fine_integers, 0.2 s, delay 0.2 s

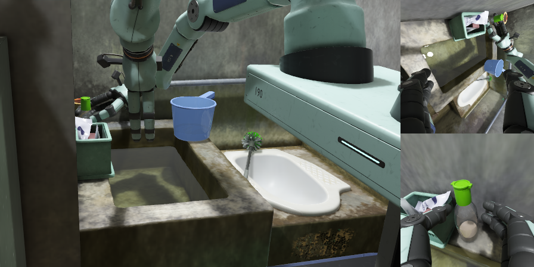R 462 -783 117, 86 31 -40, 28 -95 -14, 66, tips 0 -45 177, 15 43 178, -15 43 178. L 353 -426 260, -18 -65 -74, -14 -73 67, 152, tips 0 92 177, 15 -91 178, -15 -91 178. Camera 532 574 526, -29 -90 -32, -96 29 5
46228,-78311,11651,-24117,-2317,-15376,6581,0,-4499,17655,1517,4345,17793,-1517,4321,17780,35311,-42597,26022,24002,-2503,-1576,15230,0,9202,17657,1517,-9059,17802,-1517,-9059,17802

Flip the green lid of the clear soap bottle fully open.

46157,-78354,11684,-24127,-2317,-15376,5939,0,-4099,17655,1517,3945,17793,-1517,3921,17780,35314,-42597,26015,24003,-2503,-1576,15230,0,9205,17655,1517,-9063,17800,-1517,-9063,17800
